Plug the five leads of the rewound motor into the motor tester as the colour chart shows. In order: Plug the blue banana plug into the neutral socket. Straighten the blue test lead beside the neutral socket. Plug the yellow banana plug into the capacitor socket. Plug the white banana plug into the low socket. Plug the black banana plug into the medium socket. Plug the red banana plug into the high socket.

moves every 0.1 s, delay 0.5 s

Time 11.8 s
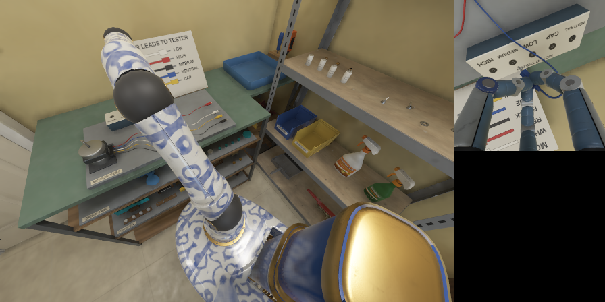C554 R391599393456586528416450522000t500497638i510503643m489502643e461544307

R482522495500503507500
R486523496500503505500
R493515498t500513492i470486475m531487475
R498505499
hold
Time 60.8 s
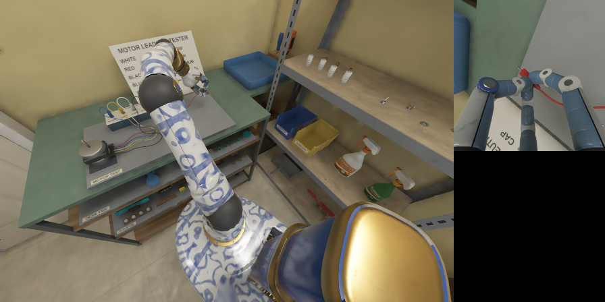C554 R469612423542586528418550470000t500497639i510502644m490502644e461554326

R477493496500509517500
R477494496499509517500
R476495496499508518500
R477495496499508518500
R477495495499509517500
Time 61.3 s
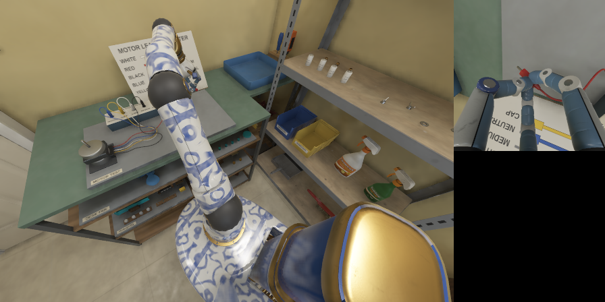C554 R457606421518596522404522485000t500497639i510502644m490502644e466554328

R477495495500509517500
R477495496500509517500
R477495496500509518500
R477496496500508517500e503492489
R477495495499508517500
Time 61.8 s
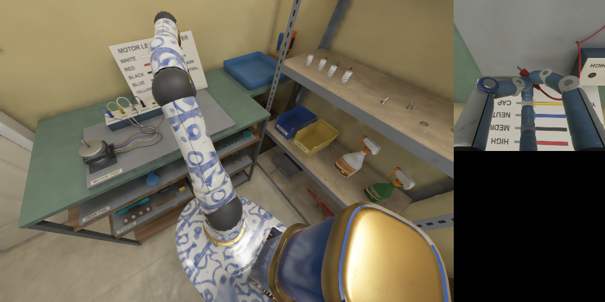C554 R443603418490597521401490501000t500497639i510502644m490502644e469551327

R477497495499509517500
R477498495500509517500
R475501494500508517500
R475506495500508516500
R478512496500507513500
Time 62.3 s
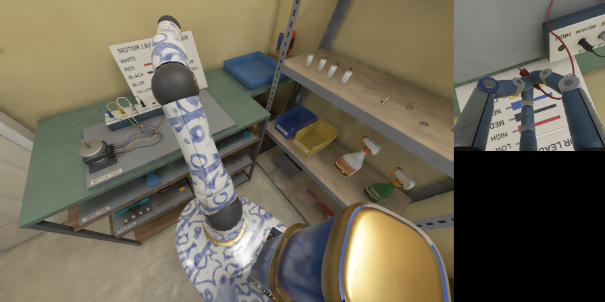C554 R428600416462589524412457519000t500497639i510502644m490502644e472546321

R481517496500505510500
R483522496500504507500
R487522497500503505500
R493514498
R498505499500500501500
